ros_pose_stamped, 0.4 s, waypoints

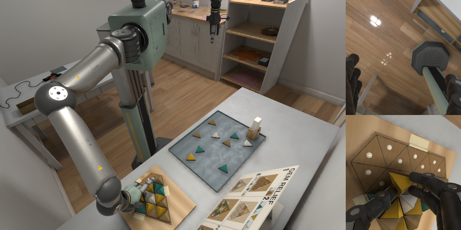R 196 -616 901, 5 45 -89, 18 88 45, 16, tips 0 -18 145, 23 17 146, 0 15 147, -23 89 139. L 367 422 1194, 0 0 -100, 0 -100 0, 126, tips 0 76 145, 23 -74 147, 0 -74 147, -23 -74 147. Base. Camera 465 -870 1653, -24 69 -68, 96 26 -7
right_pose: {position: {x: 0.1960, y: -0.6160, z: 0.9008}, orientation: {x: 0.094, y: 0.968, z: 0.231, w: 0.002}}
right_gripper: {position: 0.0157}
right_thumb: {thumb_x: 0.0000, thumb_y: -0.0182, thumb_z: 0.1447}
right_index: {index_x: 0.0230, index_y: 0.0174, index_z: 0.1462}
right_middle: {middle_x: 0.0000, middle_y: 0.0152, middle_z: 0.1467}
right_ring: {ring_x: -0.0230, ring_y: 0.0892, ring_z: 0.1394}
left_pose: {position: {x: 0.3667, y: 0.4219, z: 1.1944}, orientation: {x: 1.000, y: 0.000, z: -0.001, w: 0.000}}
left_gripper: {position: 0.1261}
left_thumb: {thumb_x: 0.0000, thumb_y: 0.0757, thumb_z: 0.1449}
left_index: {index_x: 0.0230, index_y: -0.0740, index_z: 0.1466}
left_middle: {middle_x: 0.0000, middle_y: -0.0740, middle_z: 0.1466}
left_ring: {ring_x: -0.0230, ring_y: -0.0740, ring_z: 0.1466}
base: {forward: 0.0000, left: 0.0000, turn_left: 0.000}

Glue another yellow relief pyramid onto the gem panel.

right_pose: {position: {x: 0.1955, y: -0.6150, z: 0.8915}, orientation: {x: 0.095, y: 0.968, z: 0.230, w: 0.005}}
right_gripper: {position: 0.0173}
right_thumb: {thumb_x: 0.0000, thumb_y: -0.0192, thumb_z: 0.1447}
right_index: {index_x: 0.0230, index_y: 0.0184, index_z: 0.1462}
right_middle: {middle_x: 0.0000, middle_y: 0.0162, middle_z: 0.1468}
right_ring: {ring_x: -0.0230, ring_y: 0.0900, ring_z: 0.1388}
left_pose: {position: {x: 0.3668, y: 0.4217, z: 1.1944}, orientation: {x: 1.000, y: 0.000, z: -0.001, w: 0.001}}
base: {forward: 0.0000, left: 0.0001, turn_left: 0.000}
